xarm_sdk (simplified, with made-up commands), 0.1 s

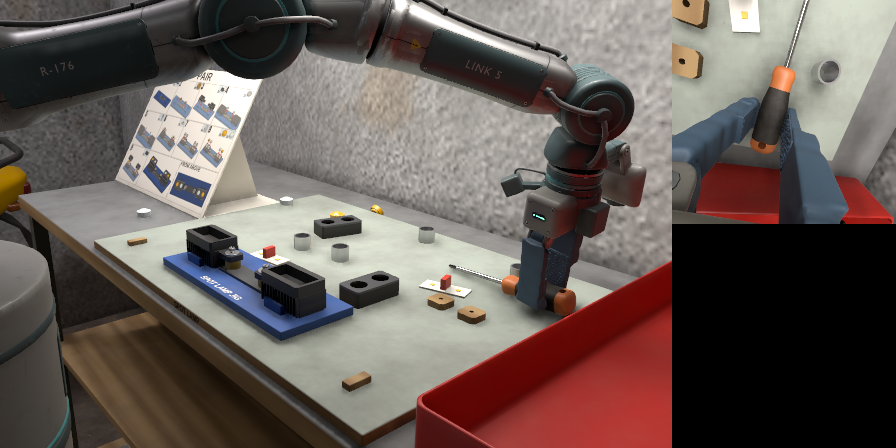R 653 -449 34, 12 14 -98, 99 -7 11, 32. Base. Camera -69 -811 362, 65 69 -30, 73 -68 0
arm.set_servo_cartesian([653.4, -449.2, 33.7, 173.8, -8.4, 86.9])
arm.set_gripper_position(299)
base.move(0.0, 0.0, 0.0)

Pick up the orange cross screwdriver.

arm.set_servo_cartesian([653.1, -449.5, 38.8, 173.7, -8.5, 86.9])
arm.set_gripper_position(253)
base.move(0.0, -0.1, 0.0)
